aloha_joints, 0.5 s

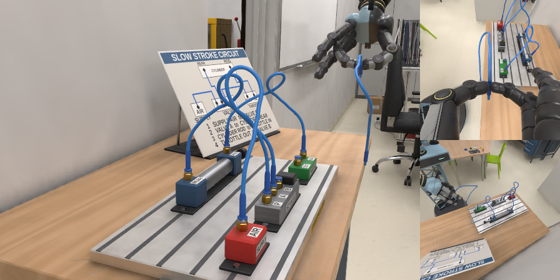R joints -6 31 -28 131 -102 -63 111, 576 36 246, 23 68 -69, 96 -29 3, 0, tips 0 -14 158, 30 95 176, 0 10 161, -30 95 176. Torso joints 648. Base. Camera 783 1074 319, 14 -96 -24, -99 -14 0
[-0.102, 0.548, -0.493, 2.287, -1.772, -1.093, 1.940, 0.00, 0.000, -0.014, 0.158, 0.030, 0.095, 0.176, 0.000, 0.010, 0.161, -0.030, 0.095, 0.176, 0.648, 0.000, 0.000, 0.000]

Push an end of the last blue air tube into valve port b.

[-0.103, 0.637, -0.258, 2.426, -1.236, -1.285, 1.650, 0.00, 0.000, 0.001, 0.148, 0.030, 0.095, 0.176, 0.000, -0.014, 0.144, -0.030, 0.095, 0.176, 0.647, 0.000, 0.000, 0.000]
